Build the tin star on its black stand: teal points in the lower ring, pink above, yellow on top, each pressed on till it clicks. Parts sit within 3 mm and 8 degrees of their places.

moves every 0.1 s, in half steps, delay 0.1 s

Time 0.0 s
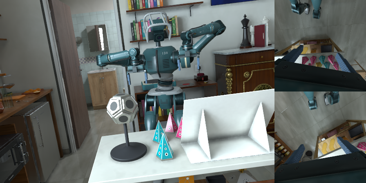C512 R493570638500600500597500475110e430524677 L579554624500600501597500474110e643492661

hold
R498492491503508497500
R494478477507520496500
R490468466513534494500
R488464458516548491500
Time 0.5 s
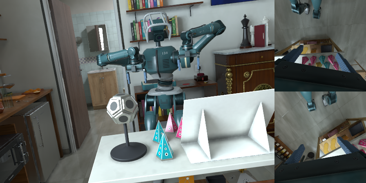C512 R492567635502600504594499465110e431524676 L579554624500600501597500474110e643492661

R490466454517556489500
R492468457517560486500
R492472457513560484500
R490474454509558482500
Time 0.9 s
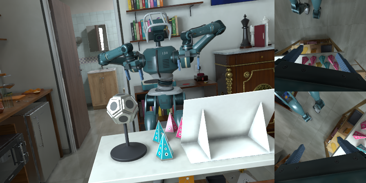C512 R490559625516598513571498429110e434522674 L579554624500600501597500474110e643492661

R490478454507550484500
R490482454504538486500
R493488467501524492500
R498496486
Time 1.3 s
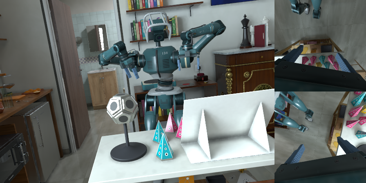C512 R488554614532594509541495409110e435523673 L579554624500600501597500474110e643492661

R500500497
hold
hold
B501499502
B504496509
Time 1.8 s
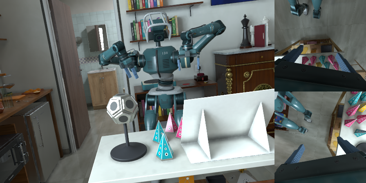C512 R488554614532595508541495409110e435523672 L579554624500600501597500475110e643492661

B507493518
B511489527
B515485535
B518482543
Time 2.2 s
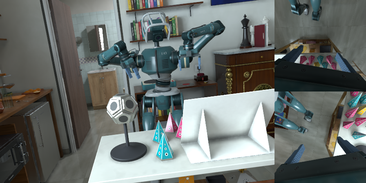C512 R490554608531595510546495412110e435523665 L581554624500600501598500480110e643492664

B521479550
B524477557
B527474563
B530472568
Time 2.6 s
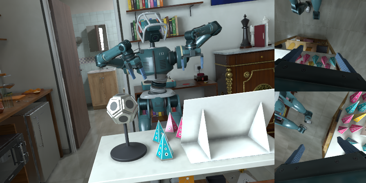C512 R499554594529595515560495420110e434523643 L586554624500600501600500496110e640492673

B532471573
B533470576
B534469579
B535468581
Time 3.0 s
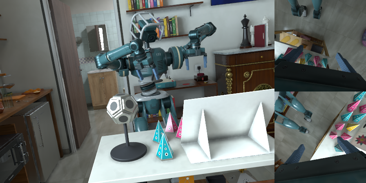C512 R514554577525595521576495435110e440523611 L592554625500600501598500519110e635492685

B536467582
B535467581
B535468580
B534470577
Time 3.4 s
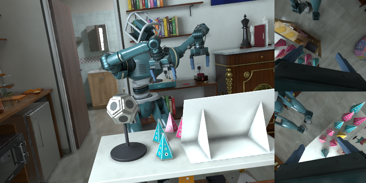C512 R535555562519594527590495456110e455523577 L599554628500600501591500542110e625492697

B532471575
B530472570
B528474565
B525476559
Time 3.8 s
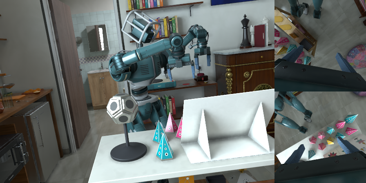C512 R559554553512595531598495480110e481523545 L605554632499600500577500563110e612492707

B522478553
B519481546
B516484538
B512488530
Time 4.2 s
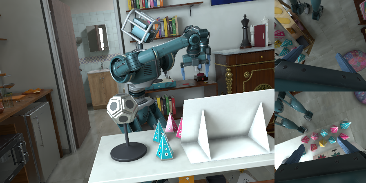C512 R572555551507595532600495492110e495523534 L607554635499600500569500573110e606492710

B509491522
B505495512
hold
hold
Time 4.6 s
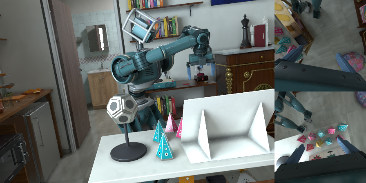C512 R578555550506595532600495498110e503523528 L609554637499600501564500577110e602492711

hold
R500506500 L500506500
R500518500e500516500 L500518500e500516500
R500532500e501532502 L500532500e500534500
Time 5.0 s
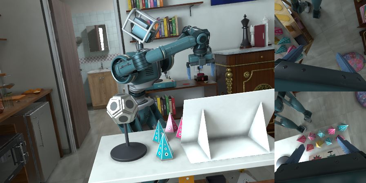C512 R578555550506595532600495498110e503523528 L608555637499600501565500576110e602492711

R500542500e500544500 L500542500e500544500
R500552500e499548498 L500552500e502544499
R500550500e499546498 L500548500e502542499
R502542499e500540500 L500542500e500542500
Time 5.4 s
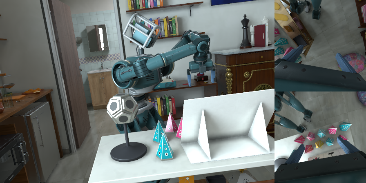C512 R578567550506595532600495498110e503534528 L608566637499600501564500576110e602502711

R500540500e501540502 L500540500e500542500
R500542500e500544500 L500544500e500542500
R500540500e500542500 L502540499e500542500
R500542500e500542500 L500542500e500544500
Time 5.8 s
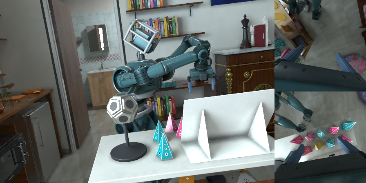C512 R578575550506595532600495498110e503541528 L608574637499600500564500576110e602509711

R500542500e500542500 L500542500e500542500
R500538500e501540502 L500538500e500540500
R500526500e503534503 L500526500e497536500
R500512500 L500512500
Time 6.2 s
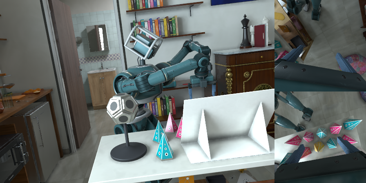C512 R578583550506595532600495498110e503550528 L609583637499600501564500576110e602519711

hold
hold
hold
R500502500
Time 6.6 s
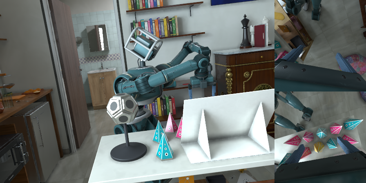C512 R578584550506595532600494498110e503552528 L609583637499600500564500576110e602521711

R502500499501500502479
R505502488512506508500
R512506474525512518500 L500500500
R515508462537524526500
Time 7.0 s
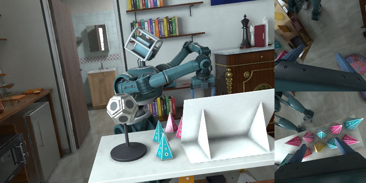C512 R579584548503593538600499494090e504553528 L608584637499600500564500576110e602521711

R513506460543534532500
R510502463540540535500
R510502465531546534500
R513506466521554532500
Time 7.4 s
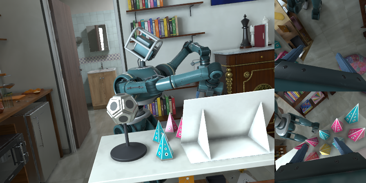C512 R582584540497577564592527473089e516557534 L609583637499600501564500576110e602521711

R516512466509558529500e505500506
R523522468491558518500
R528532468477556506500
R530540477471544490500
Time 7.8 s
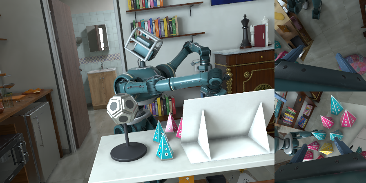C512 R586588533512576564567541439089e517558535 L609584637499600500564500576110e602521711

R534544487468530477500
R527536495474516475500
R516524500483506480500
R508512501493502488500
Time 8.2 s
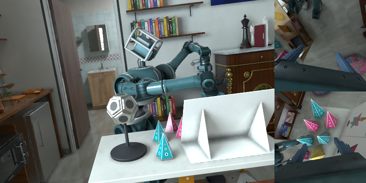C512 R592596531533583545557520420089e503558527 L608583637499600500564500576110e602521711

R503504500498500494500
hold
R500500500
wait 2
R506530508 L500500500500500500460
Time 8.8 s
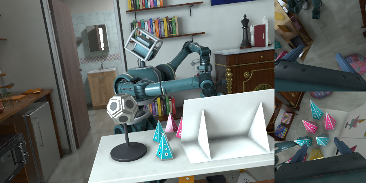C512 R593597531537583543558516420089e500559526 L609584637499600500564500576110e602521711

R513562515 L500500500500500500460
R515586521 L500500500500500500460
R518592524 L500500500500500500460
R515586521 L500500500500500500460
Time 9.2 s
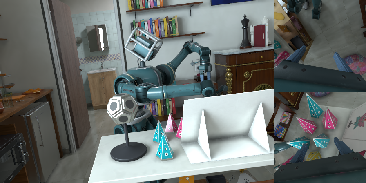C512 R595609533537583543558516420089e502565526 L609583637499600500564500576090e602521711

R513570515 L500500500500500500460
R508546509 L500500500500500500460
R505528506 L500500500500500500460
R503514503 L500500500500500500460
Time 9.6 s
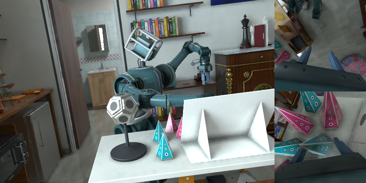C512 R598625537537582543558516420089e505573527 L608583637499600500564500576049e602521711

L500500500500500500460
L500500500500500500465
hold
hold
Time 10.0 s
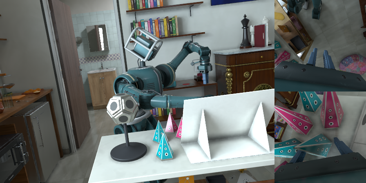C512 R598625537537582543557516420089e505573527 L608583637499600500564500576018e602521711

hold
hold
R500502500500498500460
R500502500500498500460
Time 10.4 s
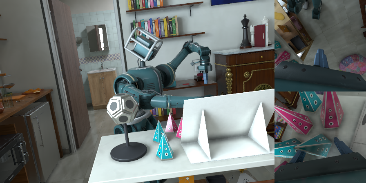C512 R598625537537583542557515420089e505573527 L608583637499600500564500576000e602521711

R501502502501500502460
R500500503501500502460
R500500500500500500490
R500500500500500500490
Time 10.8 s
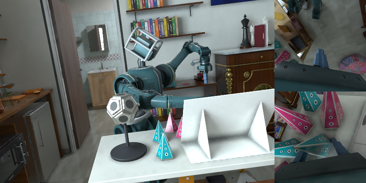C512 R598626538537583543558516420075e505573527 L608583637499600500564500576000e602521711

R500488500500500500490
R500468500
R500438503
R498414510
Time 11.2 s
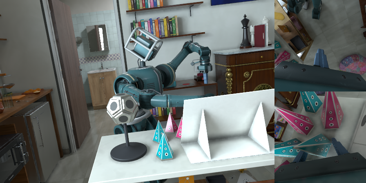C512 R598623537537583543558515420075e505572527 L609583637499600500564500576000e602521711

R495396512501498502500e492446499
R490390516503494500500e496444501
R484386516502492499500e491444502 L500502500
R480386517500494500500
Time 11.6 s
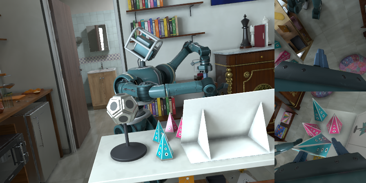C512 R597602540536582544559516421075e503561527 L608583637499600500564500576000e602521711

R476388515
R473388515
R472392513
R471396512
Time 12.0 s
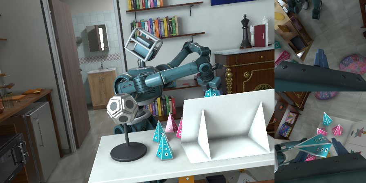C512 R592577543535583544561516423075e500550527 L608584637499600500564500576000e602521711

R472412510
R476432509
R485458504
R493482501
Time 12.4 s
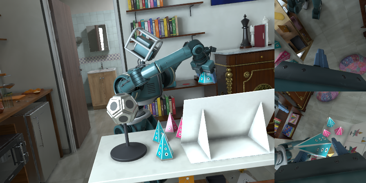C512 R586558546535583544561516423075e498541529 L608584637499600500564500576000e602521711

hold
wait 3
R502502499
hold
R503500500
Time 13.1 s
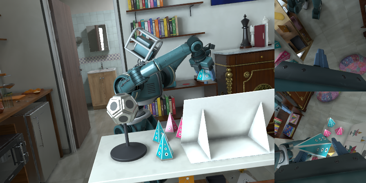C512 R585556546535583544562516423075e498541529 L608584637499600500564500576000e602521711

hold
hold
hold
B499498500
B494494500
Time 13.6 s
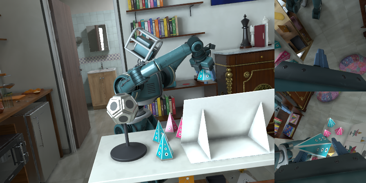C512 R585556546535583544562516423075e498540530 L608584637499600500564500576000e602521711

B487488499
B480482497
B475477496
B470472496
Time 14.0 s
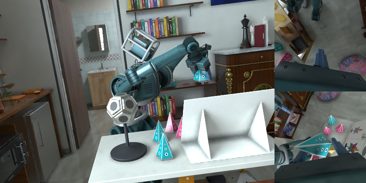C512 R578556545535583544561516423075e491540529 L602584636499600500565500576000e595521710

B466469496
B463466495
B462465494
B463466494
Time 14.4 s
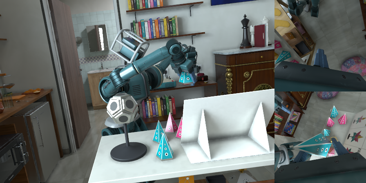C512 R554556543536583544560516422075e463540528 L579584634499600500566500575000e571521707

B464467495
B466469496
R500500500 B469472496
B474476496
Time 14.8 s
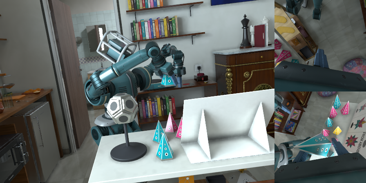C512 R534556542536583543559516421075e446540528 L560584632499600500567500574000e556521706

B480481497
B486487498
B493493499
hold
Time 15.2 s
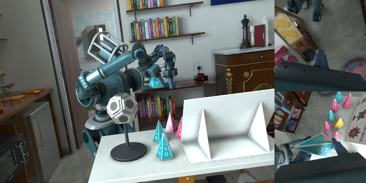C512 R520556541537583543558516420075e432541528 L547583630500600501568500574000e543521705

hold
hold
hold
hold
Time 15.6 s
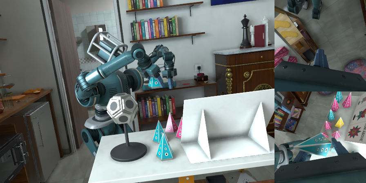C512 R519556541537583543558516420075e432540528 L547584630499600500568500574000e543521705

hold
R482490491513504503500 L496506501488490505500
R463478481529510507500 L491514505473478512500
R447464474547516513500 L485526513460470518500
R442456471558522516500 L479536515450468524500
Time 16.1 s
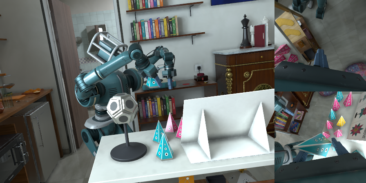C512 R515553539537579550555525420075e429542527 L545585631496600491561510578000e543526711

R442456471559522518500 L476534509449472527500
R444460471555520519500 L477528501451478526500
R442462465555520519500 L474524491449482527500
R435460460559522521500 L469520479445488531500
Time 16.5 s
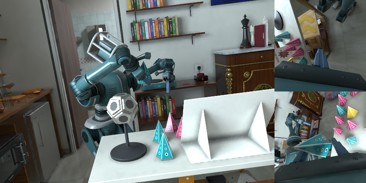C512 R502544532538556573537564432075e423546523 L541592633483587454539549578000e543556732

R429460455563524525500 L467510460440494535500e457676510
R428466451563524528500 L463500437439500536500e464628494
R429474450560524528500 L464490423446506532500e490572479
R432484453557522528500 L470482421458510525500e520536462
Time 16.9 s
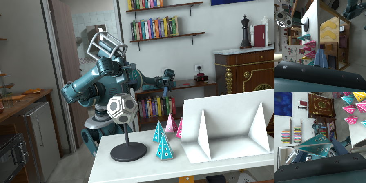C512 R487535523545526585513593465075e411552521 L533594624468552421517585550000e535592736

R436494455554522527500 L476478421469512519500e534546438
R444502458550520526500 L479476419476514512500e535572408
R447506461545518525500 L476472416481516508500e534572391
R444514458547518528500 L476470406485516507500
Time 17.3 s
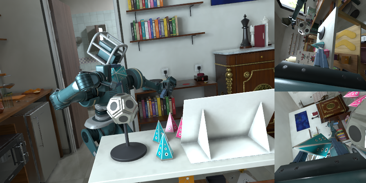C512 R473533513556501583491599505075e396559520 L527589607454525415506597525000e540604722

R437526453554520533500 L474466394488518505500
R436540452556522536500 L472460385491518502500
R437550456556522539500 L473460384494516500500
R442562462555520540500 L476460384495514497500
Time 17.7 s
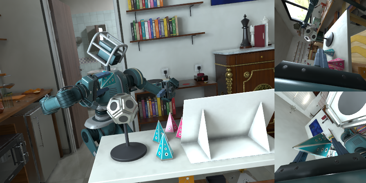C512 R459540502572484568470581551075e375565526 L519580581440514421505599514000e549613684

R446574467554518543500 L478460383496514495500
R453588472556518545500 L476462382499510496500
R461598478554516546500 L475462383502508496500
R474600488550514547500 L476462384
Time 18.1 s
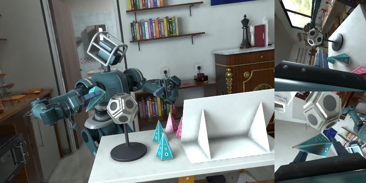C512 R449555496584483552460546580075e364568532 L514573559433513427508599511000e549608661

R487598497548512548500 L476464384500500497500
R503596510547508550500 L472468383
R522590520547506550500 L468470381
R535566523540506545500 L463478390
